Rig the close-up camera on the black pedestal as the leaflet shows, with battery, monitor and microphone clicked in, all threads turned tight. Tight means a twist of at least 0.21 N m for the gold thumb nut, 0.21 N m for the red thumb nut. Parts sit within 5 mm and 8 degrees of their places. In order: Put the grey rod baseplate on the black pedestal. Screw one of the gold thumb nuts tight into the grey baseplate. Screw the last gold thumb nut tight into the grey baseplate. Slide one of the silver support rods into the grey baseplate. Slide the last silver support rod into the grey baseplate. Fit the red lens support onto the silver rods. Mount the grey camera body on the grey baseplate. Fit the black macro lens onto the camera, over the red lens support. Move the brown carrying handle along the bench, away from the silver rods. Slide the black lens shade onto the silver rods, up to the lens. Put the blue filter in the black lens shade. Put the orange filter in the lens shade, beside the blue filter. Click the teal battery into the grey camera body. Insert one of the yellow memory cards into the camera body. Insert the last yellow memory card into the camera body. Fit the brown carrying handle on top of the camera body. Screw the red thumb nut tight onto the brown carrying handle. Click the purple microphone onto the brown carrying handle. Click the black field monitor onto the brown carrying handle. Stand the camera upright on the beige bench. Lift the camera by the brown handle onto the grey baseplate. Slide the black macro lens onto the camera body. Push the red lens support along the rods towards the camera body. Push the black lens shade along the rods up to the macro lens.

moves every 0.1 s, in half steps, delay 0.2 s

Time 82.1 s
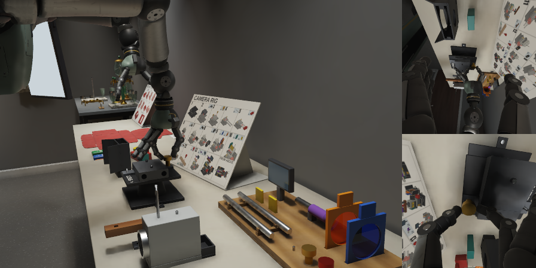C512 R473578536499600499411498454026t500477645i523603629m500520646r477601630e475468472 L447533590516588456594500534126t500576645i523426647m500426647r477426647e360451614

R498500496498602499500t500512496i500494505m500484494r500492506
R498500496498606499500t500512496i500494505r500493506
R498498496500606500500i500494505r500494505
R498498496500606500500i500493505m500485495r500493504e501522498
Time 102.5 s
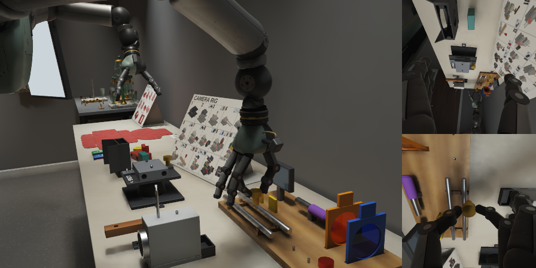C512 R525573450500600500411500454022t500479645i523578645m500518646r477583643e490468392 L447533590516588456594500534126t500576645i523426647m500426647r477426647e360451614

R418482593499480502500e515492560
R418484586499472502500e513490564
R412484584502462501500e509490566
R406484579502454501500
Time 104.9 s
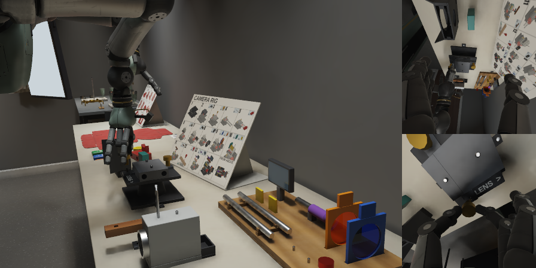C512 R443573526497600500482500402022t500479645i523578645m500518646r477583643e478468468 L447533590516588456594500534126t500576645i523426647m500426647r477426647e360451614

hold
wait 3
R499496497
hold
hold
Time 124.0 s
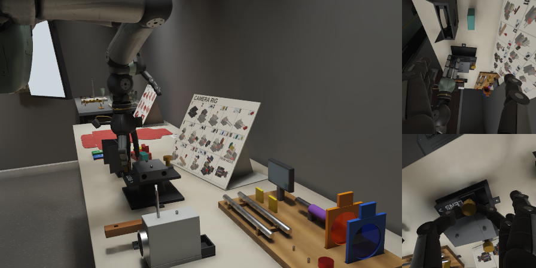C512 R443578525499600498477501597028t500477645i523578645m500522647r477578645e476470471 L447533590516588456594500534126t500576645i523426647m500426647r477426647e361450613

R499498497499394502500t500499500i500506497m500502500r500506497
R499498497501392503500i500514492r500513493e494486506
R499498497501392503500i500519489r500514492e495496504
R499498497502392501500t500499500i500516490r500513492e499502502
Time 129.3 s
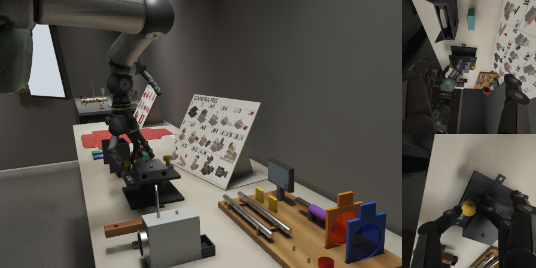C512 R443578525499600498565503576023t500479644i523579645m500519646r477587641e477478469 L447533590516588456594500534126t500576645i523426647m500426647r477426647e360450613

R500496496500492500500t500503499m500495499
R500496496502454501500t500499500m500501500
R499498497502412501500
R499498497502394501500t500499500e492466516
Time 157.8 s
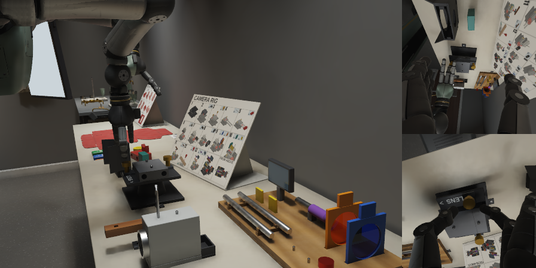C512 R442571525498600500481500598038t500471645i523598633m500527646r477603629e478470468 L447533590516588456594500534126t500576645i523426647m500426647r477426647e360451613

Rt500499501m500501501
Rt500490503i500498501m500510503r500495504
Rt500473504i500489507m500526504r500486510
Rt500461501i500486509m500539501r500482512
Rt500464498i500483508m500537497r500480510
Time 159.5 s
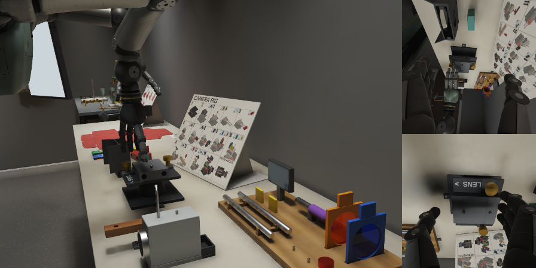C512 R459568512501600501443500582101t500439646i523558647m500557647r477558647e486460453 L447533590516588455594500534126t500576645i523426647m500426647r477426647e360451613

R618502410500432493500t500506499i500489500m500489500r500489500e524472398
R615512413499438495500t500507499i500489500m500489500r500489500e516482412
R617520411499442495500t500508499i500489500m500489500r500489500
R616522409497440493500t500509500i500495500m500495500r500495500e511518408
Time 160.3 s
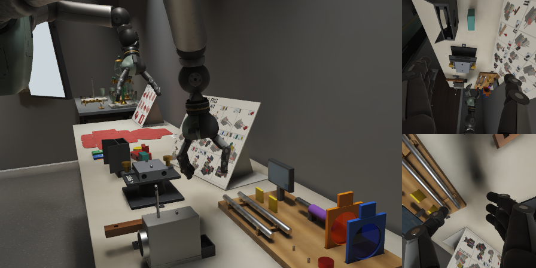C512 R512576471508600504400508496063t500456645i523537647m500537647r477537647e493462410 L447533590516588456594500534126t500576645i523426647m500426647r477426647e360451613

R566532437497458493500t500500499i500499500m500499500r500499500e495532462
R544528459496470495500t500501500e499526483
R525522478498482496500t500502500
R511520490i500501500m500501500r500501500
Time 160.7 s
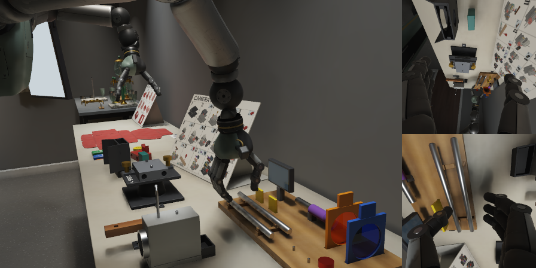C512 R525582459510599504405511469058t500460645i523535647m500535647r477535647e492469400 L447533590516588456594500534126t500576645i523426647m500426647r477426647e360451613

R502514497
R500506500
R498502499
R498500499
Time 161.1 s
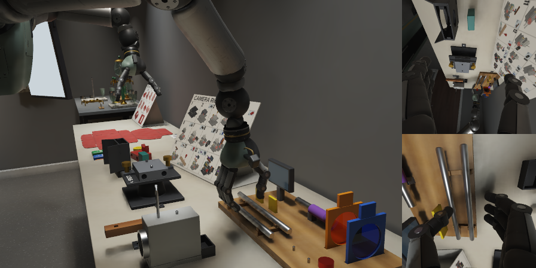C512 R527586458511599504407511466056t500462645i523536647m500536647r477536647e492471400 L447533590516588456594500534126t500576645i523426647m500426647r477426647e360451613

hold
hold
R498504499t500501500i500499500m500499500r500499500
R500510500t500504500i500495500m500495500r500495500
R500518500t500505500
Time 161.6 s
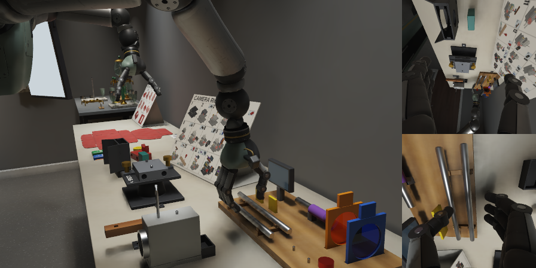C512 R527586458511599504407511466056t500462645i523536647m500536647r477536647e492472401 L447533590516588456594500534126t500576645i523426647m500426647r477426647e360451613

R499528502501500498500t500505500i500495500m500495500r500495500
R501534503t500505500i500495500m500495500r500495500
R502532501t500505500i500494500m500495500r500494500
R501524498t500505500i500494500m500494500r500494500
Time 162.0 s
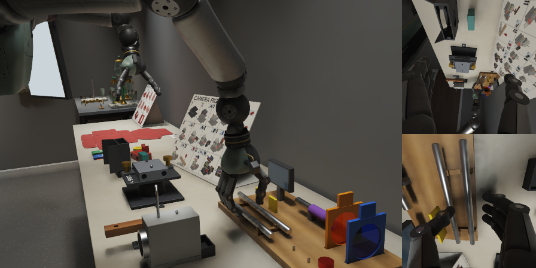C512 R527591459511599504407512466047t500466645i523531647m500531647r477531647e492475403 L447533590516588456594500534126t500576645i523426647m500426647r477426647e360451613

R501516498t500505500i500494500m500494500r500494500
Rt500505500i500494500m500494500r500494500e498518499
R498502496502498501500t500505500i500494500m500494500r500494500
R499498497502500501500t500505500i500494500m500494500r500494500
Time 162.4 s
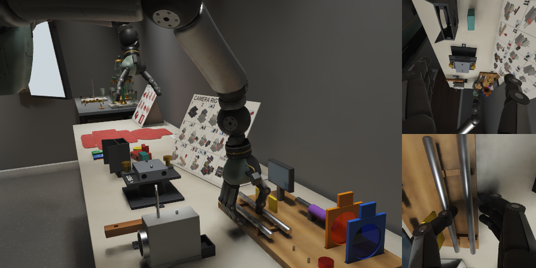C512 R528596460511599504407512466035t500472645i523524647m500524647r477524647e492479404 L447533590516588456594500534126t500576645i523426647m500426647r477426647e360451613

Rt500505500i500494500m500494500r500494500
R498500499t500505500i500494500m500494500r500494500
Rt500505500i500494500m500494500r500494500
Rt500505500i500494500m500494500r500494500
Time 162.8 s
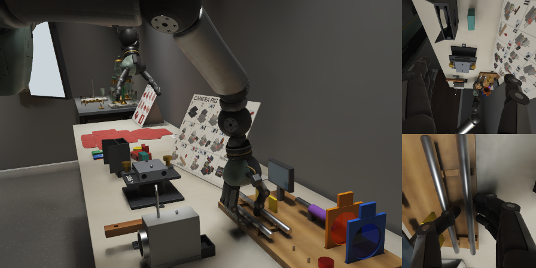C512 R528596459511599505407512466023t500477645i523517647m500518647r477517647e492480403 L447533590516588456594500534126t500576645i523426647m500426647r477426647e360451613

Rt500505501i500494500m500494500r500494500
Rt500505500i500494499m500494499r500499499
Rt500502500i500499499m500499499r500500499
Rt500509496i500494497m500494497r500493497
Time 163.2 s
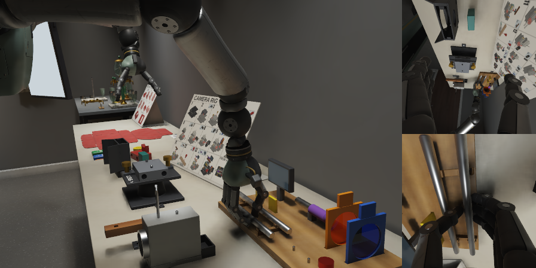C512 R527597459511599505407512466013t500482645i523512647m500512647r477512648e492480403 L447533590516588456594500534126t500576645i523426647m500426647r477426647e360451613

Rt500518491i500489495m500489495r500488495
Rt500525487i500485494m500485494r500484494
Ri500485494
hold
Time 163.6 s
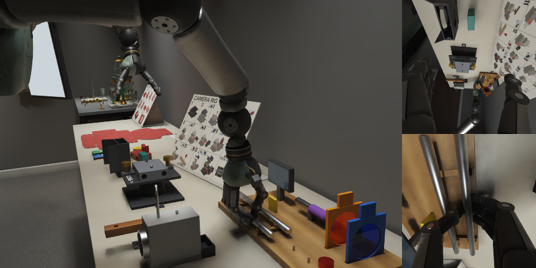C512 R528597459511599505407512466010t500484644i523511647m500511646r477511646e492480403 L447533590516588456594500534126t500576645i523426647m500426647r477426647e360451613

R498492499
R499486497
R499478497
R497468498
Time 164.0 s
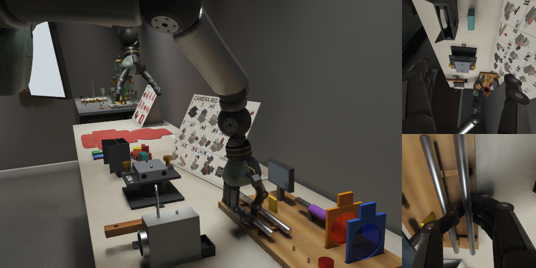C512 R528596460511599505407512466009t500484644i523510646m500511646r477511647e492479403 L447533590516588456594500534126t500576645i523426647m500426647r477426647e360451613

R490458501
R479456504
R461462511499500502500
R440472515497500505500
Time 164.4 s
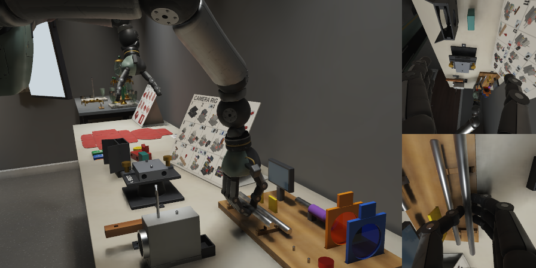C512 R526589460511599505407512466009t500484644i523510646m500511646r477511647e492474400 L447533590516588456594500534126t500576645i523426647m500426647r477426647e360451613

R420484524498500508500
R404494531499500509500
R393502534497500510500
R396502533497500510500
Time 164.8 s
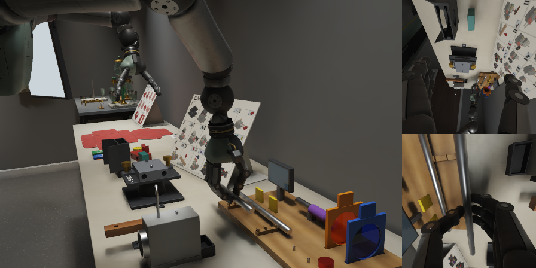C512 R512584465507600504406508466009t500484644i523510646m500511646r477511647e492473401 L447533590516588456594500534126t500576645i523426647m500426647r477426647e360451613

R410502532498500508500
R427502528499500506500
R452502522500500504500
R472500516500500504500
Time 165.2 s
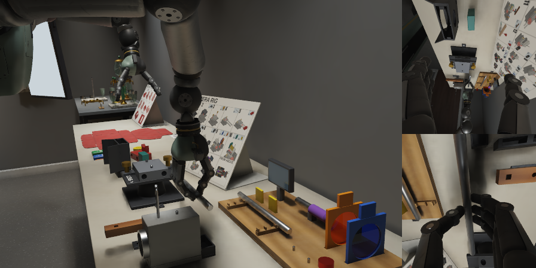C512 R489584473501600501406501466009t500484644i523510646m500511646r477511647e493476408 L447533590516588456594500534126t500576645i523426647m500426647r477426647e360451613

R484500511e502496520
R491500506
R495498504
hold
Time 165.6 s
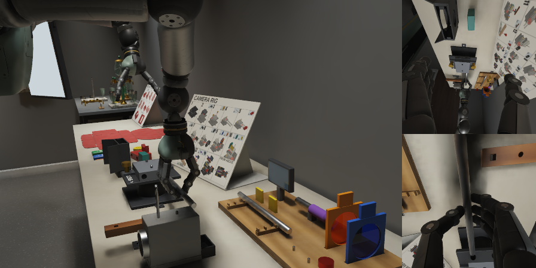C512 R486585476499600501406499466009t500484644i523510646m500511646r477511647e494476412 L447533590516588456594500534126t500576645i523426647m500426647r477426647e360451613

R500498500
hold
hold
hold
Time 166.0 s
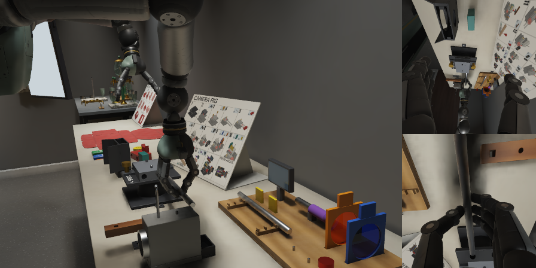C512 R485585477499600501406499466009t500484644i523510646m500511646r477511647e494476413 L447533590516588456594500534126t500576645i523426647m500426647r477426647e360451613

hold
R497498498501500498500
R496498500
R496498502
R496498507
R495498509
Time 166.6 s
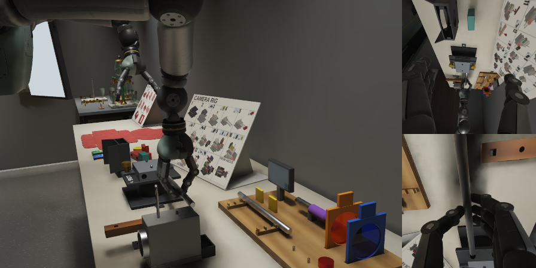C512 R485585477499600501406500466009t500484644i523510646m500511646r477511647e494476413 L447533590516588456594500534126t500576645i523426647m500426647r477426647e360451613

R494498506
R496498502
R497498501
R497498501
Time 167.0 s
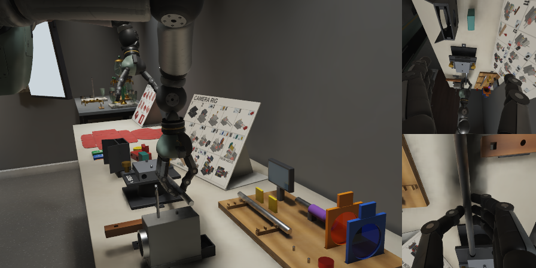C512 R484585479499600501406500466009t500484644i523510646m500511646r477511647e494476415 L447533590516588456594500534126t500576645i523426647m500426647r477426647e360451613

R496498502
R497498505
R497500505
R496500502
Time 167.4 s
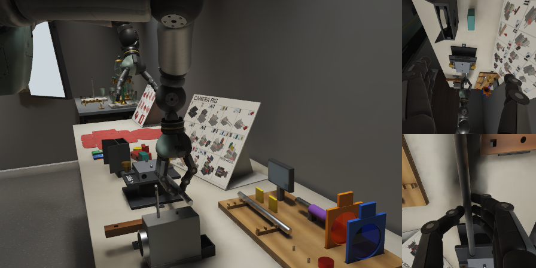C512 R484585480499600501406500466009t500484644i523510646m500511646r477511647e494477416 L447533590516588456594500534126t500576645i523426647m500426647r477426647e360451613

R497498501
hold
hold
hold
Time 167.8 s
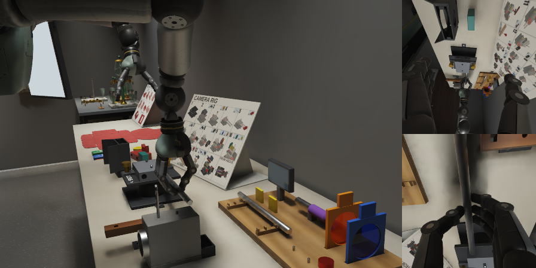C512 R484585481499600501406500466009t500484644i523510647m500511646r477511647e494477417 L447533590516588456594500534126t500576645i523426647m500426647r477426647e360451613

hold
R495498509
R490498520
R486498531
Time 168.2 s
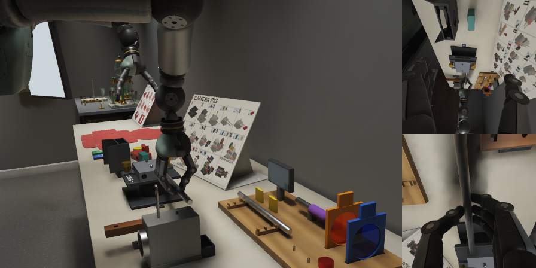C512 R484585481499600501406500466009t500484644i523510647m500511646r477511647e494477418 L447533590516588456594500534126t500576645i523426647m500426647r477426647e360451613

R483498539
R482498541
R481498542
R484498542
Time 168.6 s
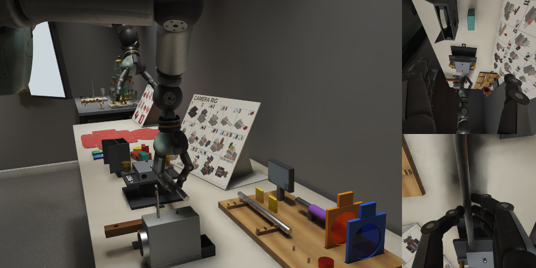C512 R481585489499600501406500466009t500484644i523510647m500511646r477511647e493478426 L447533590516588456594500534126t500576645i523426647m500426647r477426647e360451613

R483498539
R486498531
R488498523
R493498512
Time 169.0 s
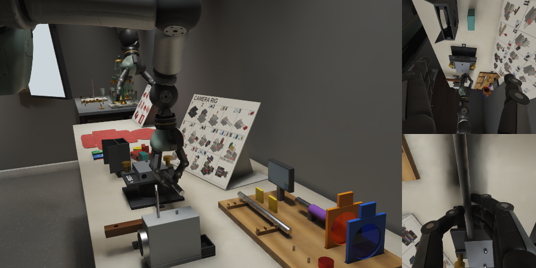C512 R477585498499600501406500466009t500484644i523510647m500511646r477511647e492479434 L447533590516588456594500534126t500576645i523426647m500426647r477426647e360451613

hold
hold
hold
Rt500518492i500489496m500489496r500489496
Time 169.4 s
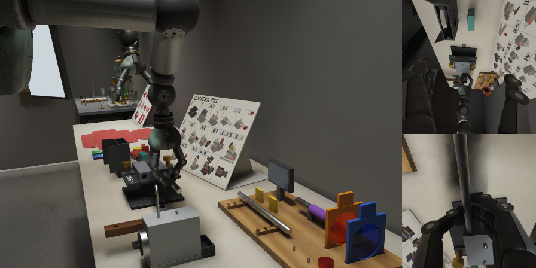C512 R476585500499600501406500466009t500484644i523510647m500511646r477511647e492480436 L447533590516588456594500534126t500576645i523426647m500426647r477426647e360451613

Rt500506498i500496499m500496499r500496499
Rt500499500i500501500m500501500r500501500
hold
Rr500501500
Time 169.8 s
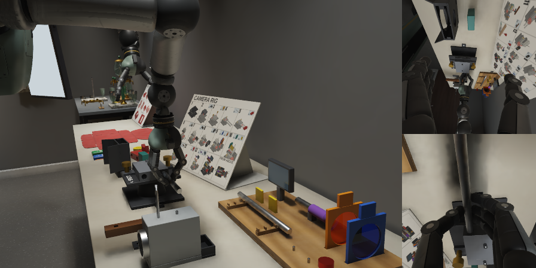C512 R476585501499600501406500466010t500483645i523511647m500511647r477511647e492480436 L447533590516588456594500534126t500576645i523426647m500426647r477426647e360451613

Rt500500499i500501500m500501500r500501500
R499494497t500498500i500503500m500503500r500503500
R499490497t500493500i500509500m500509500r500508500
R500482496t500488500i500512499m500512499r500512499
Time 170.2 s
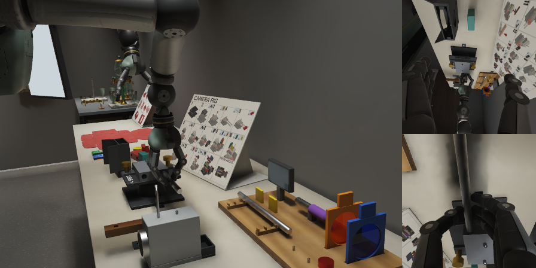C512 R476584501499600501406500466014t500481644i523513647m500513647r477513647e492480436 L447533590516588456594500534126t500576645i523426647m500426647r477426647e360451613

R500476496t500487501i500513500m500513500r500513500
R507470492t500487500i500513500m500513500r500513500
R518468485t500488500i500512500m500512500r500512500
R534472474i500509500m500509500r500509500e506474471
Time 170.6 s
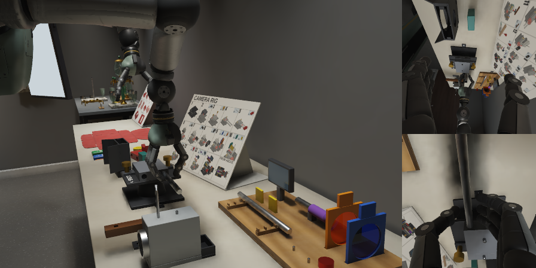C512 R476580501499600501406500466037t500471645i523525647m500525647r477525647e492477435 L447533590516588456594500534126t500576645i523426647m500426647r477426647e360451613

R548476463t500496500e507474462 Le504498500
R569478451t500499500e505480449
R585480441e506476443
R592482429
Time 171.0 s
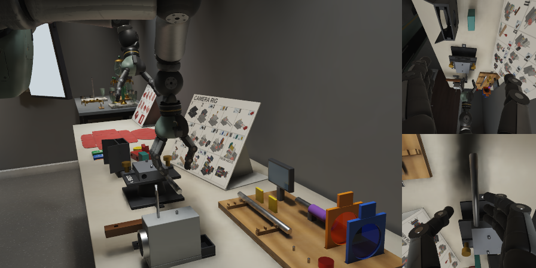C512 R486574495499600501406500466055t500462645i523535647m500535647r477535647e494471426 L447533590516588456594500534126t500576645i523426647m500426647r477426647e360451613

R603474427
R604484425
R604494428
R602516435
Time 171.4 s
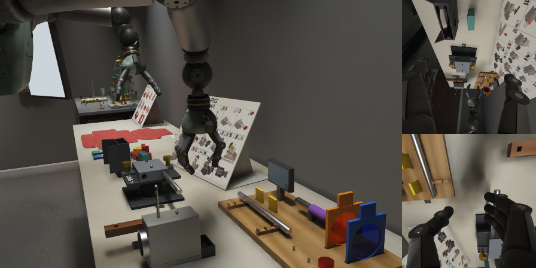C512 R507570480499600501406500466056t500462645i523535647m500535647r477535647e494467413 L447533590516588456594500534126t500576645i523426647m500426647r477426647e360451613

R601534442
R582544456
R567550466499498497500
R544544477
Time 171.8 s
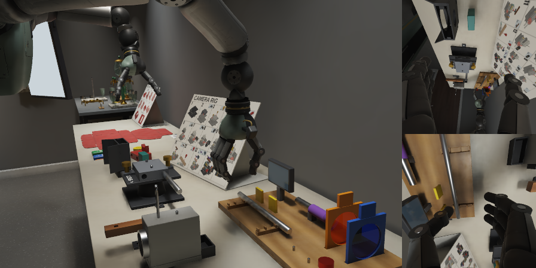C512 R529575467499600501406499466056t500462645i523535647m500535647r477535647e494471411 L447533590516588456594500534126t500576645i523426647m500426647r477426647e360451613

R525536485
R511524493
R502516497
R498508499
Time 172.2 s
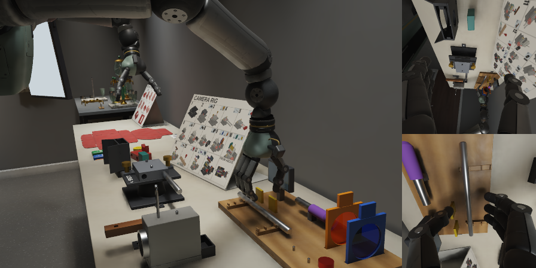C512 R539585463500600501406500465056t500462645i523535647m500535647r477535647e494476415 L447533590516588456594500534126t500576645i523426647m500426647r477426647e360451613

R497506498
hold
hold
hold
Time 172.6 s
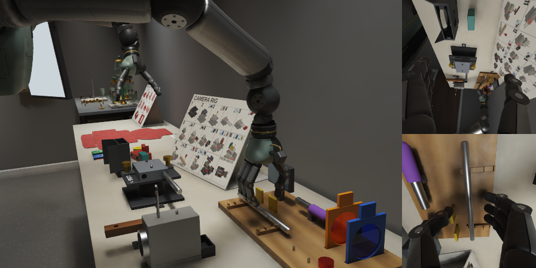C512 R539587463500600501406500465056t500462645i523535647m500535647r477535647e494477415 L447533590516588456594500534126t500576645i523426647m500426647r477426647e360451613

R499502497t500504500i500496500m500496500r500496500
R498508499t500505500i500495500m500495500r500495500
R497516498t500505500i500495500m500495500r500495500
R497524498t500505500i500495500m500495500r500495500
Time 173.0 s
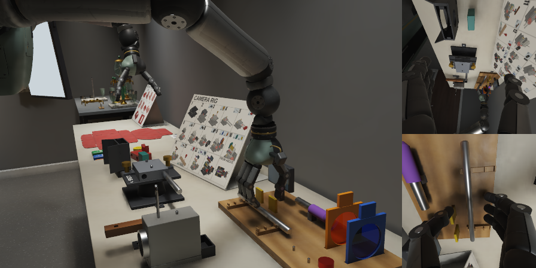C512 R539588463500600501406500465051t500464645i523533647m500533647r477533647e494478416 L447533590516588456594500534126t500576645i523426647m500426647r477426647e360451613

R499530497500502500500t500505500i500495500m500495500r500495500
R499532497t500505500i500495500m500495500r500494500
R498524499t500505500i500495500m500495500r500494500
R497514498t500505500i500495500m500495500r500494500
